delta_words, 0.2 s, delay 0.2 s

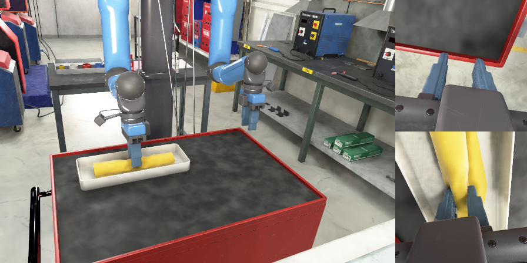R -149 495 776, 6 99 -12, 42 -13 -90, 20. L 219 467 1018, 3 100 -8, -38 8 92, 38. Base. Camera 1485, 3 45 89, 100 -7 0

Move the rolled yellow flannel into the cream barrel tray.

R left 1 down 3 away 1 tipaway 0 open 14 L right 0 B500500500
